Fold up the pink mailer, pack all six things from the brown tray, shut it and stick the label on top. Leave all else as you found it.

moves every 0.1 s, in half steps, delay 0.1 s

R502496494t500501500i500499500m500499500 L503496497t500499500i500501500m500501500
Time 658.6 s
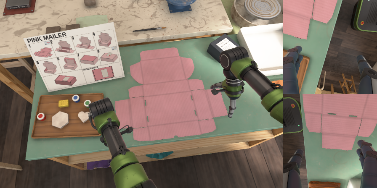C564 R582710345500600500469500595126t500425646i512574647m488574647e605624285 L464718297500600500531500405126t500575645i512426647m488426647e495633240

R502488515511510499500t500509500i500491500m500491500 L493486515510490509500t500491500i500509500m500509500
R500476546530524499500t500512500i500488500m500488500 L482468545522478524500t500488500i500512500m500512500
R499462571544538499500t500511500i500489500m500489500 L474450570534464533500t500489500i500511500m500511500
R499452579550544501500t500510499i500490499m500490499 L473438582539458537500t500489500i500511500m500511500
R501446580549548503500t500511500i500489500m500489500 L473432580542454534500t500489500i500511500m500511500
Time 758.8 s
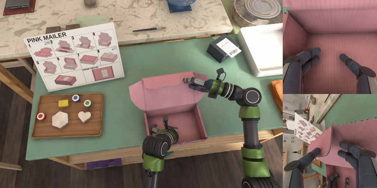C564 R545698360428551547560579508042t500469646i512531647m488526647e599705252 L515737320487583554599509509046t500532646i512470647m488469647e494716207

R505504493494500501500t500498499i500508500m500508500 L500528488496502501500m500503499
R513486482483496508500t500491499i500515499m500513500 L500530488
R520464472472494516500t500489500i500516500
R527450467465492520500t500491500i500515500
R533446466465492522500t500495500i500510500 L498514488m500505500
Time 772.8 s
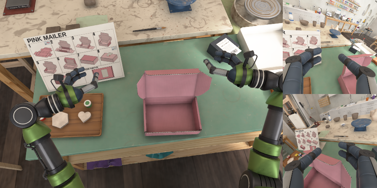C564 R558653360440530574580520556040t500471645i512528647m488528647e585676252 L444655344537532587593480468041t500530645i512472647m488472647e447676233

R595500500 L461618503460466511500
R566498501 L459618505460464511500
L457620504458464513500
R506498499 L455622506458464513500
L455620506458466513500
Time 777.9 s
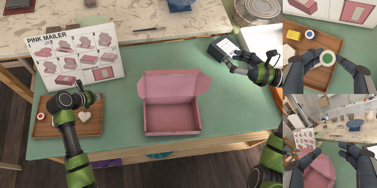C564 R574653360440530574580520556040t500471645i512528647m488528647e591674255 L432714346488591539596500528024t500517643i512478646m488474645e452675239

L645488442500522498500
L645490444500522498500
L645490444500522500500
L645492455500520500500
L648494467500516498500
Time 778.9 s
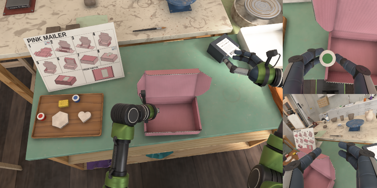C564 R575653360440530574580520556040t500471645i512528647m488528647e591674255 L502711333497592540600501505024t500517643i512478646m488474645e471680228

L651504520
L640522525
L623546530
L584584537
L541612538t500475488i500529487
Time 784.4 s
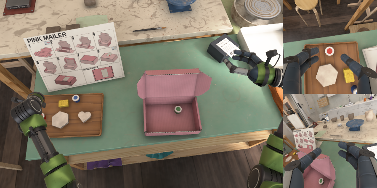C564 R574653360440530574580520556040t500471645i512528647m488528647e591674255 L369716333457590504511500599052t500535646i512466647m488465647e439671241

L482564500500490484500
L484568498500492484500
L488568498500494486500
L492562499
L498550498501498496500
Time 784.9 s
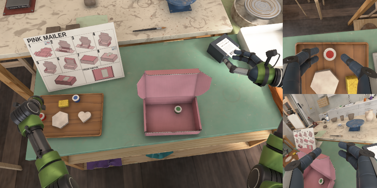C564 R574653360440530574580520556040t500471645i512528647m488528647e591674255 L365730333468595501505500600052t500535646i512466647m488465647e433666245

L500532498
L502516498
L503508496
hold
Lt500495499i500505500m500505500
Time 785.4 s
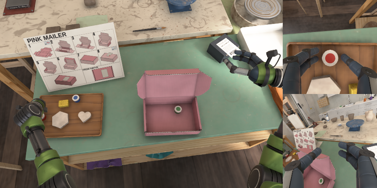C564 R575653360440530574580520556040t500471645i512528647m488528647e591674255 L365737333469595501504500600052t500535646i512466647m488466646e431664248

Lt500495500
Lt500495500i500505500
Lt500495500i500505500
Lt500495500i500505500
Lt500495500i500505500m500500501
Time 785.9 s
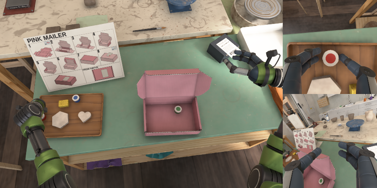C564 R574653360440530574580520556040t500471645i512528647m488528647e591674255 L365737333469595501504501600043t500530646i512471647m488466646e431664248

Lt500495500i500505500
Lt500495500i500505500
Lt500495500i500505500m500500501
Lt500495500i500505500
Lt500494498i500505499m500505500
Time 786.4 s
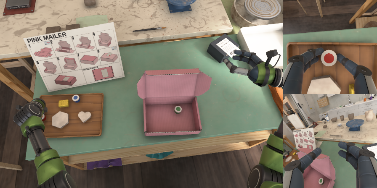C564 R574653360440530574580520556040t500471645i512528647m488528647e591674255 L365737334469595501504501600033t500522646i512478647m488466646e431664248

Lt500483493i500514495m500515498
Lt500472486i500523490m500525494
Lt500473485i500526488m500527493
Lt500480490i500517493m500528492
Li500505500m500531490
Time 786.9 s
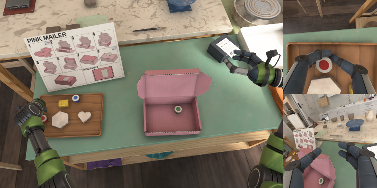C564 R574653360440530574580520556040t500471645i512528647m488528647e591674255 L365737334469595501504500600008t500508640i512497639m488469645e431664248

L502500498i500501502m500532489
L502490498i500502501m500533489
L502458498t500482491i500504499
L502408498
L525382495500510500500
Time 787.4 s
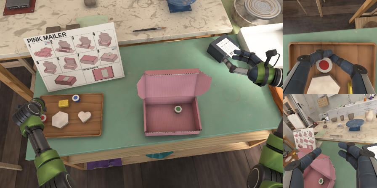C564 R574653360440530574580520556040t500471645i512528647m488528647e591674255 L365733334469595501504500600007t500509641i512498641m488470646e432665247

L564388492500524500500t500481491m500534488
L604420492500538500500
L632454491500548500500
L646478491498554500500
L652490492498558500500t500480490i500504499m500535487
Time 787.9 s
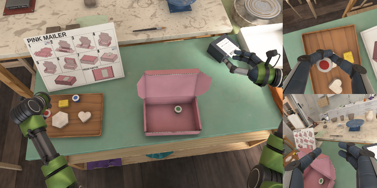C564 R574653360440530574580520556040t500471645i512528647m488528647e591674255 L383714333470595509527500596007t500508642i512498641m488470646e440672240

L652494492498558498500
L652496492500558498500
L653494490500558498500i500505498m500536486
L653494490500558498500
L652494492498558498500
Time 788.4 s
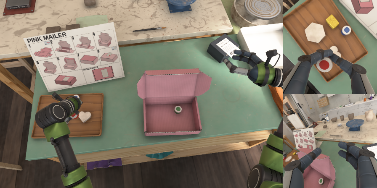C564 R574653360440530574580520556040t500471645i512528647m488528647e591674255 L417713332476595521566500575007t500508642i512498642m488470646e452678230

L652496492498558498500
L650494492500560500500
L650494492500560498500
L650494492500558498500
L652494492498558498500
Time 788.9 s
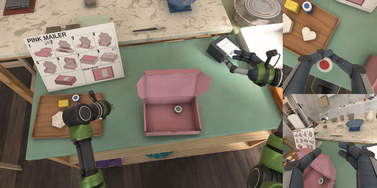C564 R574653360440530574580520556040t500471645i512528647m488528647e591674255 L454711330489595529594500535007t500508642i512499642m488470646e461680226

L652496494498552498500
L652496498500544498500
L651498500500532498500
L651500502i500504498m500537485
L651500506500508498500
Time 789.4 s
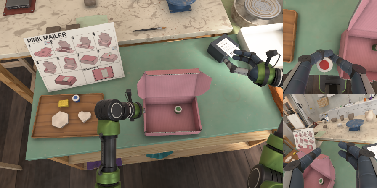C564 R574653360440530574580520556040t500471645i512528647m488528647e591674255 L488711330498595531600501506007t500508642i512499642m488470646e467680228

L651502506
L651502506
L650502508
L646512507
L638532506
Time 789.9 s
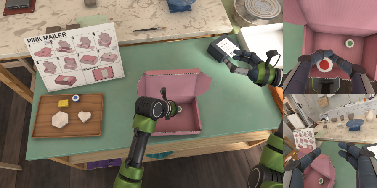C564 R575653360440530574580520556040t500471645i512528647m488528647e591674255 L519712332498595531600500505007t500508642i512499642m488470646e475678233

L608566504t500481490
L562604502
L524612499
L503590496
L496556497
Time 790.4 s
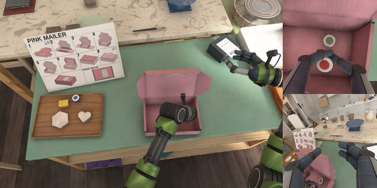C564 R575653360440530574580520556040t500471645i512528647m488528647e591674255 L537730333498595530600500505007t500509642i512499642m488470646e483675237

L496536497
L496524497t500490496i500502499m500520494
L498516498t500500501i500501500m500501500
L498508498t500501500i500498500m500499500
Lt500502499i500497500m500498500
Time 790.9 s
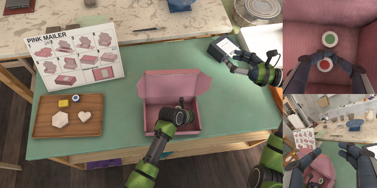C564 R575653360440530574580520556040t500471645i512528647m488528647e591674255 L537737333499595531600500505009t500510643i512499642m488469646e483675237

Lt500503499i500495500m500497500
Lt500513500i500485502m500492500
Lt500521502i500476504m500485501
Lt500517503i500478504m500483501
Li500484503m500484500
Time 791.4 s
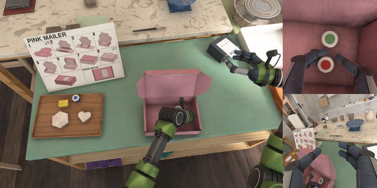C564 R575653360440530574580520556040t500471645i512528647m488528647e591674255 L537737333499595531600500505037t500525644i512481645m488462646e483675238

L496476497t500504501m500488500
L496426499i500496500m500491499
L488380498i500498500m500502500
L468364496m500509500
L432388493t500504500i500496500m500508500
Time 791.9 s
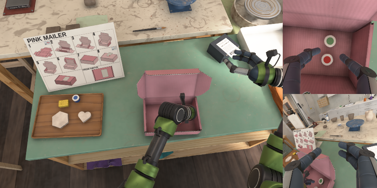C564 R575653360440530574580520556040t500471645i512528647m488528647e591674255 L536724333499595531600499504055t500532645i512470646m488449646e482675237

L390430492m500513500
L360466490t500503500m500511500
L346486488
L342494487
L342496487
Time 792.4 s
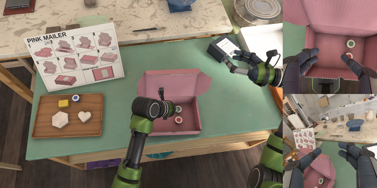C564 R574653360440530574580520556040t500471645i512528647m488528647e591674255 L510711332499595531600499504053t500535645i512466646m488465646e474678232

L344496491500496502500
L343496497500488500500
L345500510502476498500
L349504525504460497500
L356504537507446495500
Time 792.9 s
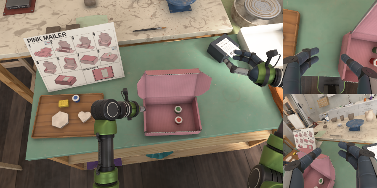C564 R575653360440530574580520556040t500471645i512528647m488528647e591674255 L475711332498595532599498514052t500535645i512466646m488465646e465680228

L361504546509436493500
L364504551509434493500
L366506551511432493500
L366504553511432493500
L366506553511432493500
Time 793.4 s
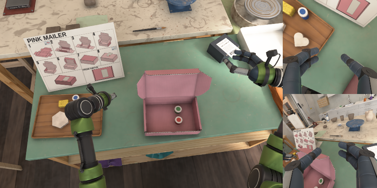C564 R574653360440530574580520556040t500471645i512528647m488528647e591674255 L444712343487593534581490558052t500535645i512466646m488465646e459679231

L366504553511432493500
L366504553511432493500
L377502548509438495500
L400502539509448495500
L432500527506464497500
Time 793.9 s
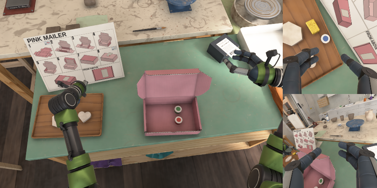C564 R574653360440530574580520556040t500471645i512528647m488528647e591674255 L413714355476592530539481590052t500535645i512466646m488465646e450673242

L464498515
L487498504
L498498500502498502500
hold
hold
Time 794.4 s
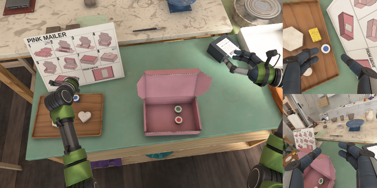C564 R574653360440530574580520556040t500471645i512528647m488528647e591674255 L408714357474592529532480593052t500535645i512466646m488465646e449672244

hold
L494522501499496494500
L489546505496492487500
L483564506494490483500
L483568506496490483500
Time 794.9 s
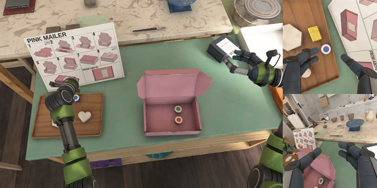C564 R574653360440530574580520556040t500471645i512528647m488528647e591674255 L407719358477593527528480594052t500535645i512466646m488465646e448671245

L487568504498492488500
L492566501497494490500
L496556499
L498542498
L500524498
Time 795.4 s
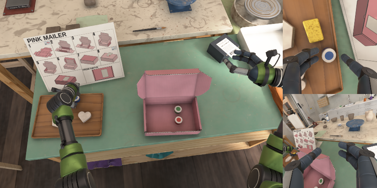C564 R574653360440530574580520556040t500471645i512528647m488528647e591674255 L405734359484596524522480596052t500535645i512466646m488465646e444667250

hold
hold
Lt500496500i500504500m500503501
Lt500495500i500505500m500504501
Lt500495500
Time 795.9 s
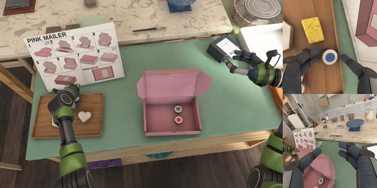C564 R574653360440530574580520556040t500471645i512528647m488528647e591674255 L405735359484596523522480596050t500534645i512467646m488467646e444666251

Lt500495500i500505500m500504501
Lt500495500i500505500m500504501
Lt500495500i500505500m500504501
Lt500495500i500505500m500504500
Lt500495500i500505500m500504500
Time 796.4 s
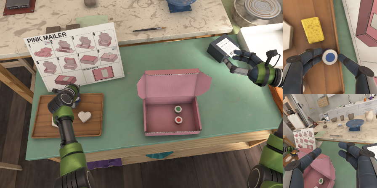C564 R574653360440530574580520556040t500471645i512528647m488528647e591674255 L405736359484596523522480596036t500526645i512475646m488472646e444666251

Lt500495500i500504500m500504500
L501502496t500498500i500500501m500504501
Lt500501500i500499500m500504501
Lt500494498i500505498m500503499
Lt500481493i500515495m500512496
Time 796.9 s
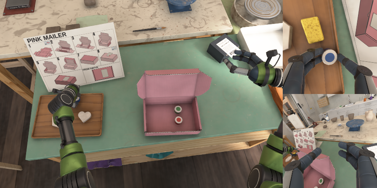C564 R574653360440530574580520556040t500471645i512528647m488528647e591674255 L405736359484596524522480596031t500525646i512476647m488476647e444667251

Lt500470486i500523492m500520493
Lt500468484i500524491m500523491
Lt500470485i500525490
L501500496m500524491
L501492496t500474488
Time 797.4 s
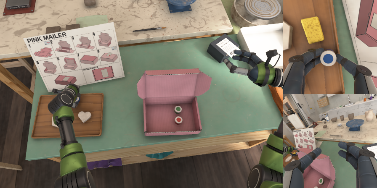C564 R574653360440530574580520556040t500471645i512528647m488528647e591674255 L405736359484596524522480596024t500519643i512479646m488477646e444667251

L501474496
L502430498t500476489i500523491m500522492
L509388495500504500500t500481493i500518494m500517494
L539380483500520500500t500482493
L573400467500540500500t500479492i500520493m500519493
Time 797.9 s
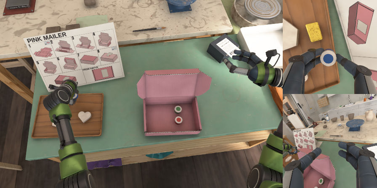C564 R574653360440530574580520556040t500471645i512528647m488528647e591674255 L406723359484596524523480595024t500519644i512479646m488477646e445668249

L603438455500556500500t500476489i500523491m500522492
L618468449500564500500t500473487i500525490m500524490
L624486448500566500500
L626492448498568498500
L624492448498568498500
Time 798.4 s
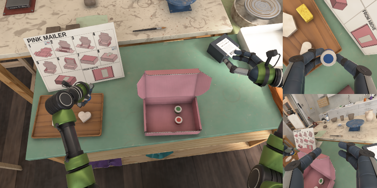C564 R574653360440530574580520556040t500471645i512528647m488528647e591674255 L429712349495596529561480577024t500519643i512479646m488477646e451674240

L626492448498568498500
L626494448500568498500
L626492448500570498500
L626492448498570498500
L628492448498568498500
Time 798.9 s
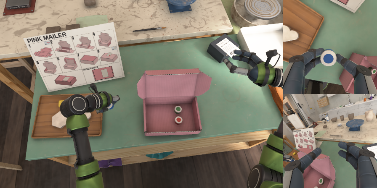C564 R574653360440530574580520556040t500471645i512528647m488528647e591674255 L457710338510596528591480536024t500519643i512479646m488477646e457677234

L635496453498558498500
L645496457500548498500
L652498466500530498500
L653500472500516498500
L654502478
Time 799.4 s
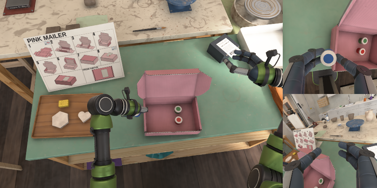C564 R574653360440530574580520556040t500471645i512528647m488528647e591674255 L489709329519596522598480501024t500519643i512479646m488477646e463679232

L654504480
L654502480
L652504480
L646520481t500474488m500524490
L631544483
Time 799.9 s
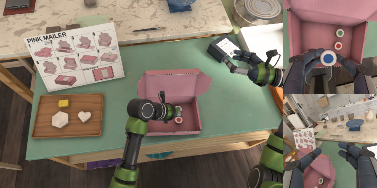C564 R575653360440530574580520556040t500471645i512528647m488528647e591674255 L524711325520596521598480500024t500519643i512479646m488477646e472679231

L590584488
L547614492
L513606496
L499576496
L496546497
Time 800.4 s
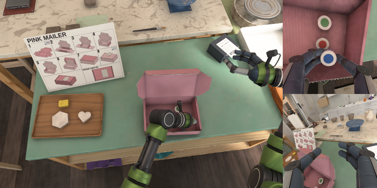C564 R575653360440530574580520556040t500471645i512528647m488528647e591674255 L539730323520596521598480500024t500519644i512479646m488478646e478678231

L496536497500500500500t500480492i500519493m500518493
L496536497t500492497i500505499m500505499
L496532499t500498500i500497502m500497502
Lt500499499i500494503m500495502
Lt500499499i500492504m500494501
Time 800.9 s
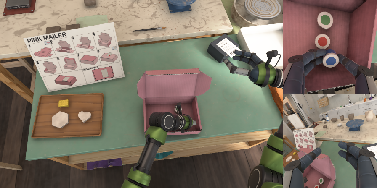C564 R575653360440530574580520556040t500471645i512528647m488528647e591674255 L539733323520595523598480500027t500525645i512483642m488479645e478678231

Lt500500499i500490505m500494501
L496520497t500507500i500481506m500491501
Lt500508501i500477507
Lt500509500i500473507m500495500
L496510497t500504501i500469508
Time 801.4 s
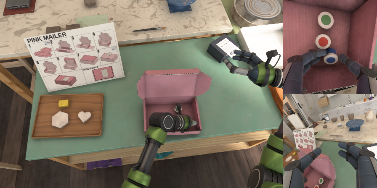C564 R574653360440530574580520556040t500471645i512528647m488528647e591674255 L539733323520595523598480500039t500532645i512483641m488468647e478678231

L496462497t500501500i500466507
L490408499i500464507
L465374503t500499500i500480502
L433372505t500506500i500501499m500493500
L388412507t500514500i500501498m500485500
